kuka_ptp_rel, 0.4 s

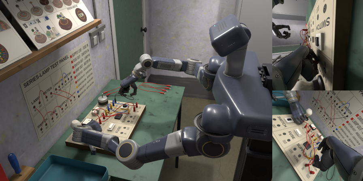R joints 61 80 -75 92 76 -68 7, 550 -262 160, 0 0 -100, 92 38 0, 10, tips 17 29 106, 18 65 108, 6 44 74, -10 40 66, -21 39 59. L joints 4 70 -65 22 117 -61 -143, 694 -28 37, 61 -39 -69, 53 85 -1, 0, tips 8 -38 103, 19 -54 106, 7 -45 63, -10 -43 56, -22 -42 51. Torso joints 573. Base. Camera 115 840 874, 29 -82 -50, -95 -30 -5

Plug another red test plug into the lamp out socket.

R: PTP_REL {A1 -0.02, A2 0.07, A3 0.01, A4 0.16, A5 -0.05, A6 -0.05, A7 0.19}
R: GRIP(10.4)
L: PTP_REL {A1 1.60, A2 -0.87, A3 -0.45, A4 2.91, A5 -0.69, A6 0.64, A7 1.12}
SET_base({forward -0.2, left 0.0, turn_left -0.05})
